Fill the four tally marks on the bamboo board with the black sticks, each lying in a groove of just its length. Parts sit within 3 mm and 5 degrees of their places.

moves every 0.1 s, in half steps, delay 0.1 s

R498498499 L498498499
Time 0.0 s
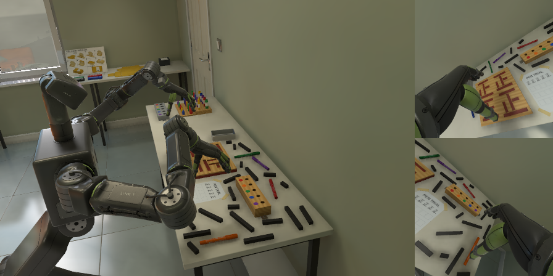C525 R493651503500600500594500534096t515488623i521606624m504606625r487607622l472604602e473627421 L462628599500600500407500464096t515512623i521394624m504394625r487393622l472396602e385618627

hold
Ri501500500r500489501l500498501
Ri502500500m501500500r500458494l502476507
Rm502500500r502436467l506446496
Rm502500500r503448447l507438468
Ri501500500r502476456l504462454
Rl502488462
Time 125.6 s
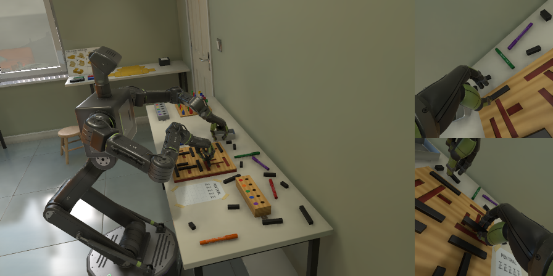C525 R488694608521598499595479522010t515534625i523560625m506558625r490543556l478542551e446658526 L504688653500600500402500482027t515474625i524432626m507433625r490460566l479461559e444647716

hold
hold
R494500502498490499500t499517494m499490495
R491504505497482495500
R490510503497486497500
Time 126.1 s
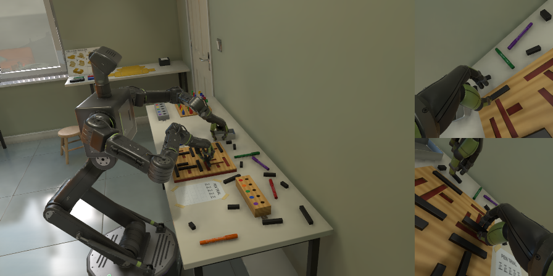C525 R487695608522598499594479527010t515534625i523560625m506558625r490543556l478542551e446658525 L504688653500600500402500482027t515474625i524432626m507433625r490460566l479461559e444647716

R496514499
R499514498
R499512498
R498508501
R498504501502500499500
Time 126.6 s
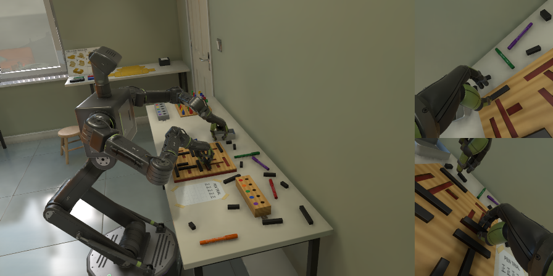C525 R486699608523597499593479531010t515534625i523560625m506558625r490543556l478542551e444660524 L504688653500600500402500482027t515474625i524432626m507433625r490460566l479461559e444647716

R497500503
R497500503504500501500
R497500503507500502500
R498502499507502504500
R495502497504500507500i500494498
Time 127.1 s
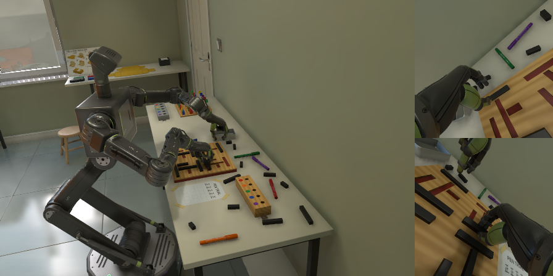C525 R486699609522598502593479530010t514534625i523559625m506558625r490543556l478542551e444661524 L504688653500600500402500482027t515474625i524432626m507433625r490460566l479461559e444647716

R493500498501500512500e504488499
R499502498497500519500
R506502500494500524500 L498498499
R506500500495500520500
R504500501497500513500
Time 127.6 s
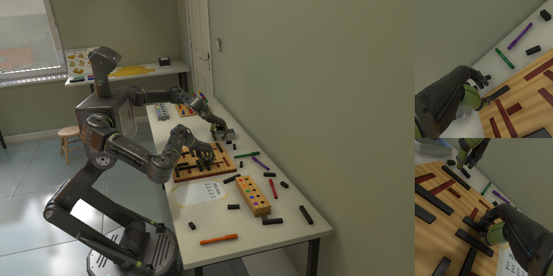C525 R486700609506600501595494530010t515534625i524560625m506558625r490543556l478542551e445658524 L504688652500600500402500482027t515474625i524432626m507433625r490460566l479461559e444646716

hold
hold
R499498498t500512496i499495499m500492496
Rt500504499i500498500m500497499
Rt500499500i500501500m500501500
R498496499t500497500i500503500m500503500
